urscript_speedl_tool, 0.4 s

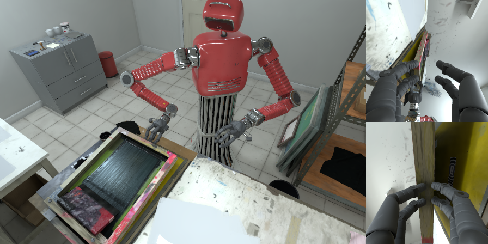R -234 857 769, -53 23 -82, 12 97 19, 9, tips 18 -8 142, 18 17 147, -18 17 147, -18 -9 142. L 145 764 673, -85 19 -49, -10 -97 -20, 34, tips 18 26 147, 18 -25 146, -18 -25 147, -18 25 147. Camera 946, -3 68 73, 100 5 0

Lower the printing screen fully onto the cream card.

speedl(in_tool([0.000, 0.073, 0.008, -0.48, 0.00, -0.01]), a=5) # right
rq_move(255) # right
set_thumb([0.000, 0.005, -0.001]) # right
set_index([0.000, -0.009, -0.004]) # right
set_middle([0.000, -0.012, -0.005]) # right
set_ring([0.000, 0.008, -0.003]) # right
speedl(in_tool([0.001, 0.000, 0.000, 0.00, 0.00, 0.00]), a=5) # left
rq_move(185) # left
set_thumb([0.000, 0.000, 0.000]) # left
set_index([0.000, 0.000, 0.000]) # left
set_middle([0.000, 0.000, 0.000]) # left
set_ring([0.000, 0.000, 0.000]) # left
